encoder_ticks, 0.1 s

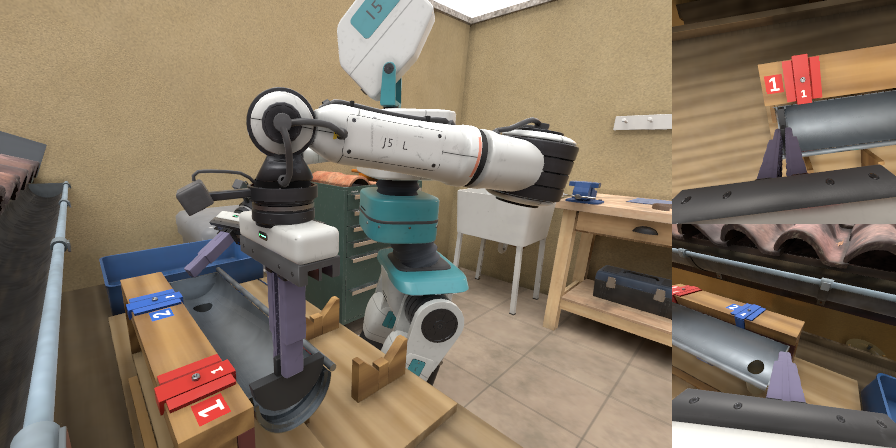R joints 84 -3 -108 79 -156 32 -103, 544 252 175, 54 68 -49, 78 -63 -1, 0. L joints 124 98 -116 92 85 -99 -152, 325 599 197, -1 1 -100, 55 -84 -1, 7. Torso joints 370. Base. Camera 302 930 438, -9 -97 -24, -100 9 1
3002,2010,823,2951,273,2410,880,0,3462,3164,729,3092,3020,927,314,7,370,0,0,2048

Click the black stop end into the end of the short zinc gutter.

3002,2004,819,2944,281,2407,877,0,3451,3165,711,3081,3026,949,306,0,369,0,0,2048
